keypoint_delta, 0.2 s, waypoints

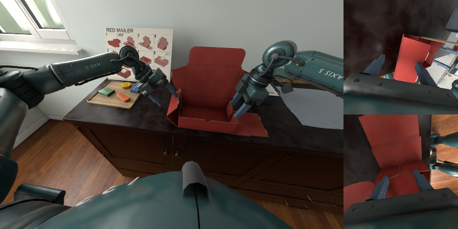R 259 314 341, -15 99 3, -16 1 -99, 66. L -20 309 393, 61 78 -10, 77 -62 -13, 80. Base. Head 9 46. Camera 391, 0 72 70, 100 0 0

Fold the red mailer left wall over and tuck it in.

R500509501502500502501499493 L526519497514475496520495494 B500500500 E501500
